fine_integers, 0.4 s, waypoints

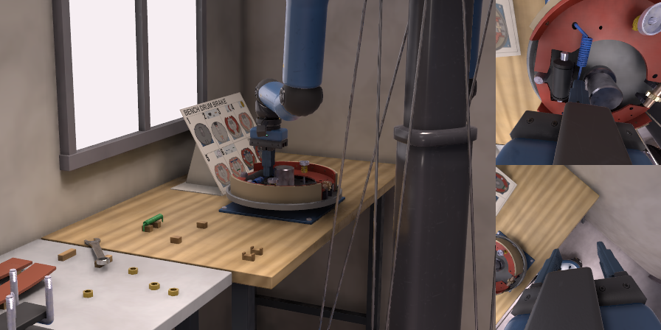R 426 -370 1093, 42 0 -91, 0 -100 0, 69. L 433 138 874, 1 1 -100, -77 -64 -1, 0. Base. Camera -1552 1109 1412, 88 -41 -23, -42 -91 0
42593,-36987,109299,30655,-9,6836,6941,43281,13815,87390,-28379,13276,-66,0,0,0,0

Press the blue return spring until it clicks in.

42663,-36954,109287,30659,-8,6814,6941,43590,13985,85559,-28502,13183,32,20,-53,3,0
